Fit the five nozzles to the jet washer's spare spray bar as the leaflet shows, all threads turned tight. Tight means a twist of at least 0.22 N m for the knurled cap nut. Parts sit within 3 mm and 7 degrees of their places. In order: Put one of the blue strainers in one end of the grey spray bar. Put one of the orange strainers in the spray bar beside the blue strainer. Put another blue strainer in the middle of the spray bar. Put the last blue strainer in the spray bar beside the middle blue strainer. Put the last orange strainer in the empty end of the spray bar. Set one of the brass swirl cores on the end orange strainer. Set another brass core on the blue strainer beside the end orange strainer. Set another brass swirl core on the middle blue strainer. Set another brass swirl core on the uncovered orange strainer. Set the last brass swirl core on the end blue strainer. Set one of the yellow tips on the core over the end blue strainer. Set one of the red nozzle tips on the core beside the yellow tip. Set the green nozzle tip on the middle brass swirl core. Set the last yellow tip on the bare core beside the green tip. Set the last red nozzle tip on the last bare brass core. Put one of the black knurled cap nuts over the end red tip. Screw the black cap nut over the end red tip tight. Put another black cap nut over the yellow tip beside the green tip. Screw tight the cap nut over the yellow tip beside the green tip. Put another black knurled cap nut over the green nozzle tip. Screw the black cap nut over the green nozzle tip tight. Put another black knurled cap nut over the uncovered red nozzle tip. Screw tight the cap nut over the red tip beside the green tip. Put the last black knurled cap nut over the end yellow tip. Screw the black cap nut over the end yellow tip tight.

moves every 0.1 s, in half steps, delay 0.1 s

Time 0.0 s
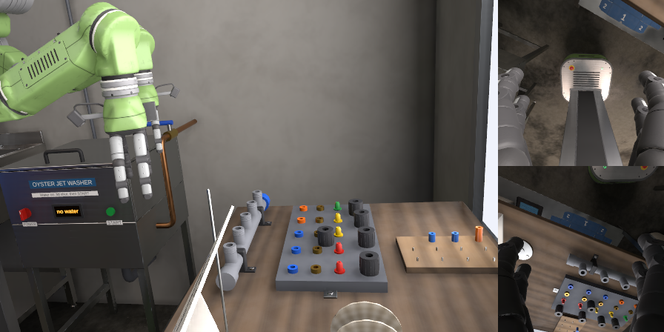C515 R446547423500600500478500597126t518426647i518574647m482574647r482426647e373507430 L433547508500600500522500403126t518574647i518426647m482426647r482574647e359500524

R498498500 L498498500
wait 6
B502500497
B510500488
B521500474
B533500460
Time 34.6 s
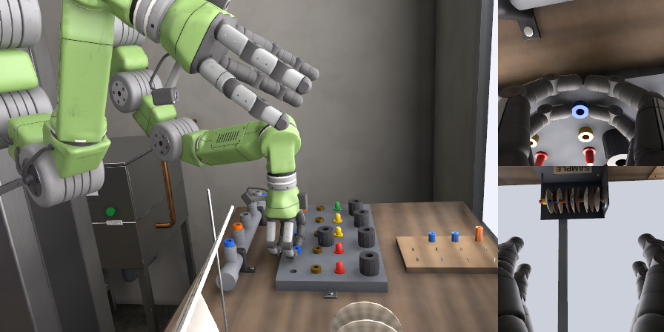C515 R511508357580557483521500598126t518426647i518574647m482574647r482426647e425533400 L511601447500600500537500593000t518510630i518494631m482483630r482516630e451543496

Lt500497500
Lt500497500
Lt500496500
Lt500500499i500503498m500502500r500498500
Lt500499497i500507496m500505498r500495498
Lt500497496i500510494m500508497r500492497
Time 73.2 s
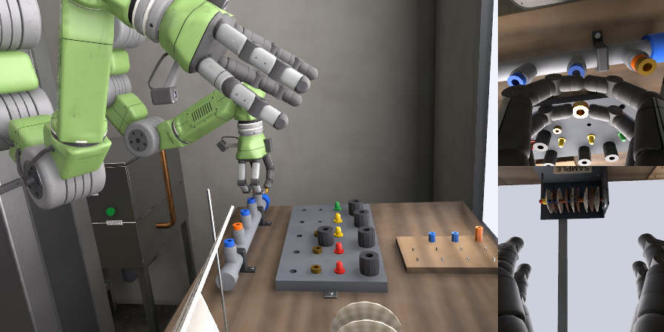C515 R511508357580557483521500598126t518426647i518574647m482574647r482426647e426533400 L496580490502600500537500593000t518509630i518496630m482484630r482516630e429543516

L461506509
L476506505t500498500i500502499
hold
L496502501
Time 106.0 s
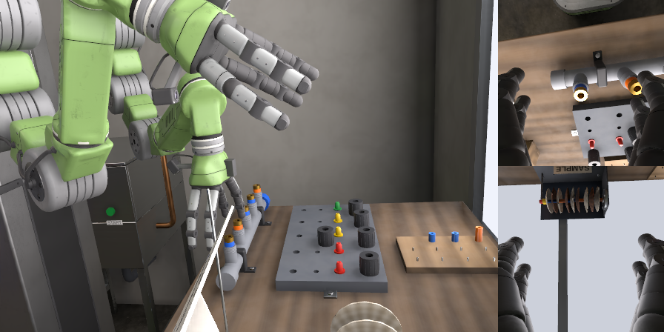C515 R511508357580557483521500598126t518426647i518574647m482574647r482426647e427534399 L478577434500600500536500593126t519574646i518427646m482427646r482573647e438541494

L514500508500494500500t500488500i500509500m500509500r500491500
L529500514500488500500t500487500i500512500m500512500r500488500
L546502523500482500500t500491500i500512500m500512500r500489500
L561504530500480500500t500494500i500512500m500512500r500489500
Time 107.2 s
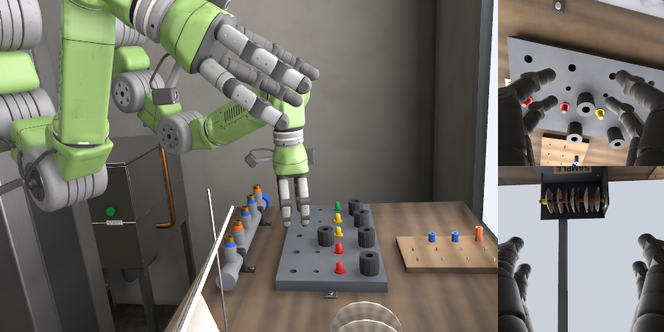C515 R511509357580557483521500598126t518426647i518574647m482574647r482426647e427534399 L521581452499600500497500600061t518544647i518467647m482467647r482535647e461537494

L588514539501476497500t500489500i500505500m500505500r500494500
L578514536499478498500t500488500i500504500m500504500r500494500
L563516529499478498500i500501500m500501500r500498500
L547516520499478498500t500497499i500508498m500508498r500492498
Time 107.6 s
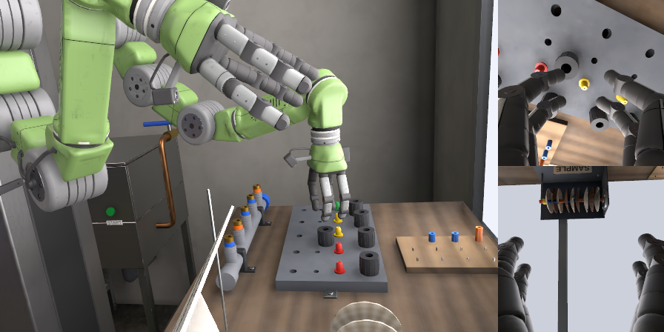C515 R511509357580557483521500598126t518426647i518574647m482574647r482426647e427534399 L538584459499600500482500598042t518532647i518474647m482474647r482527647e470533494

L527516513499480498500t500498500i500501500m500501500r500499500
L512512508499486498500t500498500i500502500m500502500r500498500
Lt500494499i500505499m500505499r500494499
L499500503499498498500t500499500i500499500m500499500r500501500
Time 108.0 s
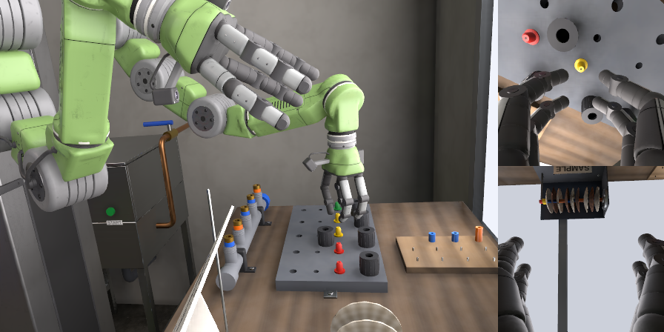C515 R511508357580557483521500598126t518426647i518574647m482574647r482426647e427534399 L545587462499600500468500595033t518526647i518478646m482478646r482523647e475530494

Lt500499500i500497500m500497500
Li500496501m500496501
L498500501t500498501i500502501m500502501r500498501
L498510501t500496500i500504500m500504500r500496500
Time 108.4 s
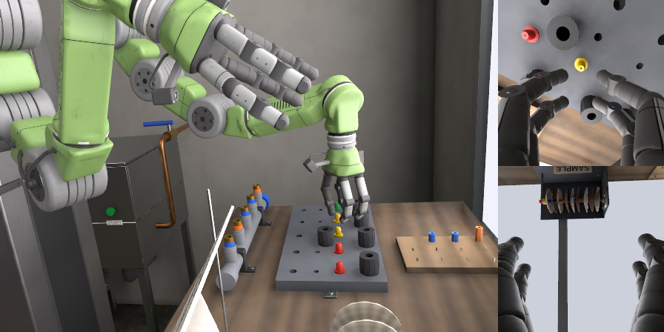C515 R511508357580557483521500598126t518426647i518574647m482574647r482426647e427534399 L545587462500600500468500595032t518524646i518477646m482477646r482523646e475531495

L498520501t500495500i500505500m500505500r500495500
L496528501t500494500i500505500m500505500r500494500
L498528501t500495500i500505500m500505500r500495500
L499524503t500495500i500505500m500505500r500495500
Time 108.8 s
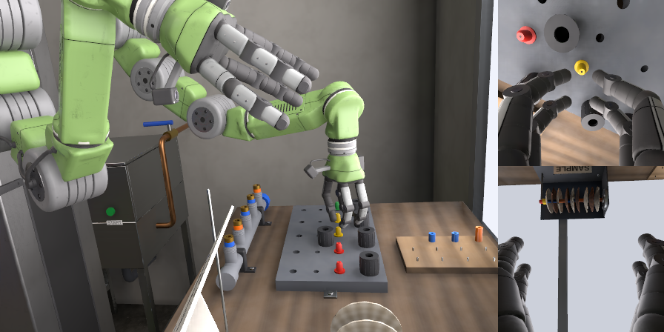C515 R511508357580557483521500598126t518426647i518574647m482574647r482426647e427534399 L545592462500600500468500595020t518518647i518482647m482482647r482517647e475531495

L499516503t500495500i500505500m500505500r500494500
L497512503t500495500i500505500m500505500r500495500
Lt500495500i500505500m500505500r500494500
L499502503t500500499i500500499m500505500r500494500
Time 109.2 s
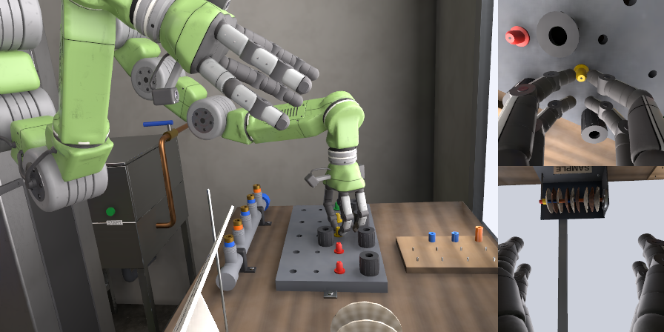C515 R511508357580557483521500598126t518426647i518574647m482574647r482426647e427534399 L545596462500600500468500595010t518513647i518487647m482488647r482511647e475532495

Lm500505500r500494500
Lm500505500
L498498501t500497499i500504499m500503498r500497498
Lt500493499i500509498m500507496r500492496
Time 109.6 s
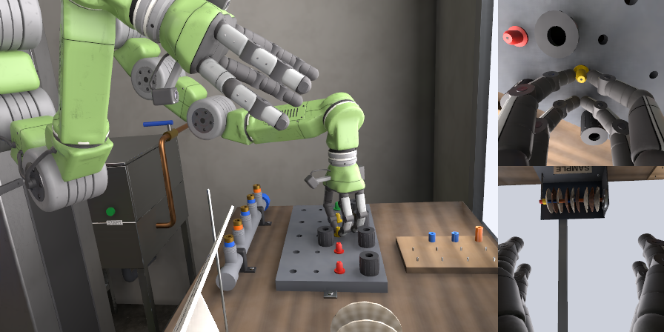C515 R511509357580557483521500598126t518426647i518574647m482574647r482426647e427534399 L545596462500600500468500595010t518513646i518487646m482493647r482506647e475532495

Lt500490497i500514495m500512494r500488493
Lr500488494
Lt500491496i500514494r500488494
hold
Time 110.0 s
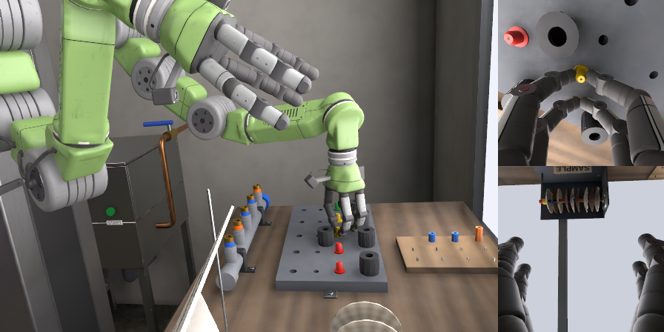C515 R511508357580557483521500598126t518426647i518574647m482574647r482426647e427534399 L545596462500600500468500595007t518511646i518488646m482494646r482505646e475532495

hold
hold
hold
L499496503
L499492503
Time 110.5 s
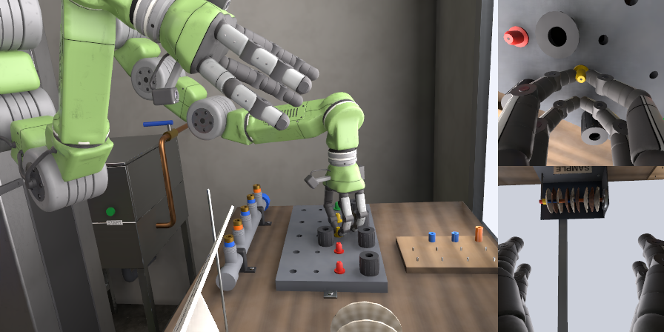C515 R511508357580557483521500598126t518426647i518574647m482574647r482426647e427534399 L545596462500600500468500595007t518511646i518488646m482494646r482505646e475532495

L499486503
L496482501
L496474501
L496466501
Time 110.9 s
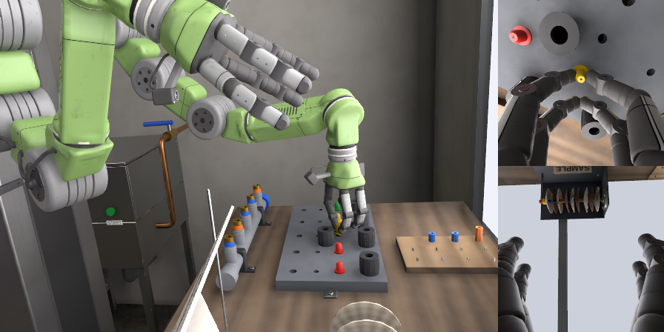C515 R511508357580557483521500598126t518426647i518574647m482574647r482426647e427534399 L545593462500600500468500595007t518511646i518488646m482494646r482505646e475532495

L489454498
L475448491
L451448480
L429454468
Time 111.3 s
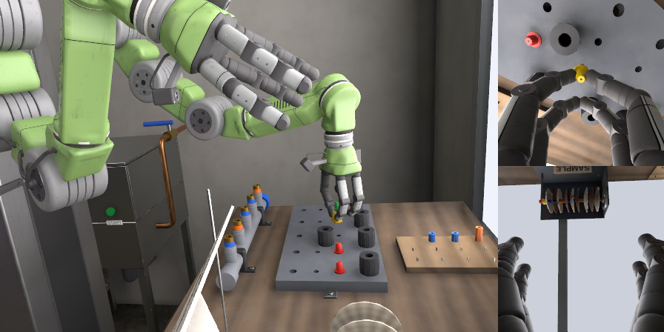C515 R511509357580557483521500598126t518426647i518574647m482574647r482426647e427534399 L542583460501600499468501595007t518511646i518488646m482494646r482505646e471533494

L411462460
L400468453
L395476451
L395484451
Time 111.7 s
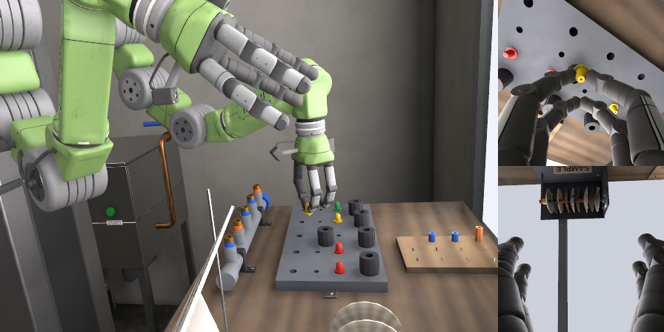C515 R511508357580557483521500598126t518426647i518574647m482574647r482426647e427534399 L526576453501600499468501595007t518511646i518488646m482494646r482505646e463536493

L395488451
L396492453
L403496456501500502500
L414500461
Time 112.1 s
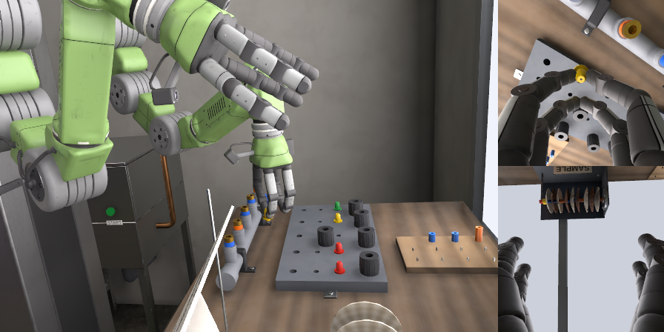C515 R511508357580557483521500598126t518426647i518574647m482574647r482426647e427534399 L501573441501600500468501595007t518511646i518488646m482494646r482505646e448539491

L432500469
L448502477
L467504487
L480504493
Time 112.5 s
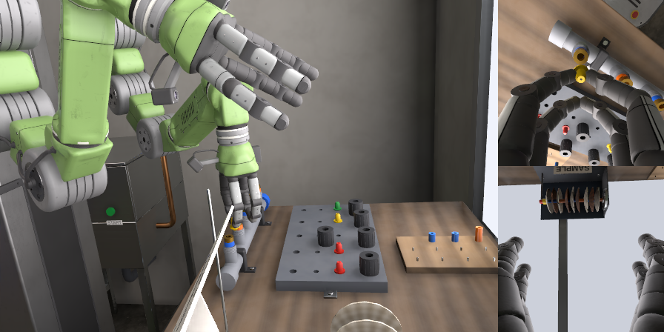C515 R511508357580557483521500598126t518426647i518574647m482574647r482426647e427534399 L488574434501600500468500595007t518511646i518488646m482494646r482505646e443540491

hold
L496500501
hold
hold
L497502503
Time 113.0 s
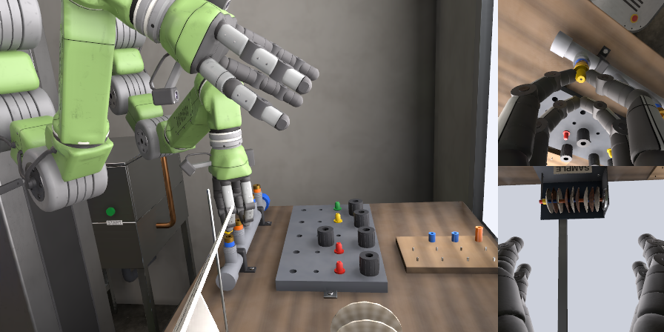C515 R511508357580557483521500598126t518426647i518574647m482574647r482426647e427534399 L487574434500600500468500595007t518511646i518488646m482494646r482505646e443540491

L494504502
L494504502e496496501
Re499498503 L498504501e499494503
L499506503e499498503
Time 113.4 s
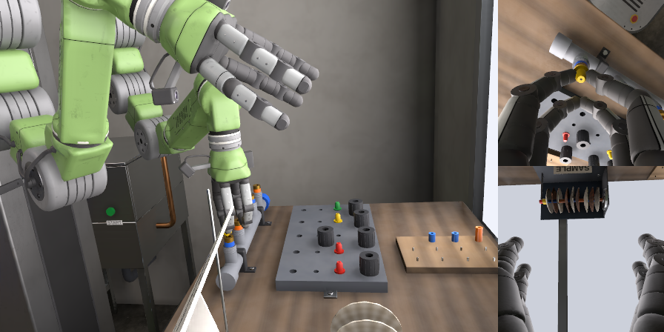C515 R511508357580557483521500598126t518426647i518574647m482574647r482426647e426534400 L486575434500600500468500595007t518511646i518488646m482494646r482505646e442539491

Re504502499 L499510503e499502503
L499508503
L497508503
hold
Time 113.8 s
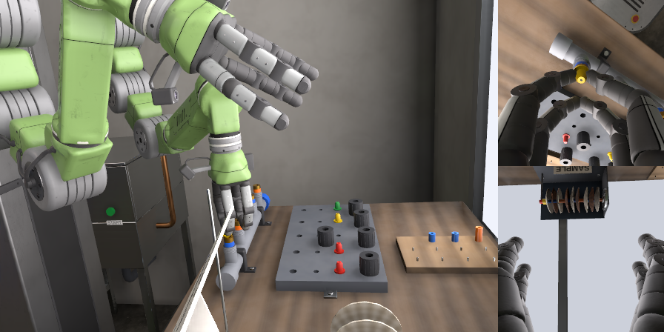C515 R511508357580557483521500598126t518426647i518574647m482574647r482426647e427534399 L486576434500600500468500595007t518511646i518488646m482494646r482505646e442540492

hold
L499500503
L499494503
L500490504
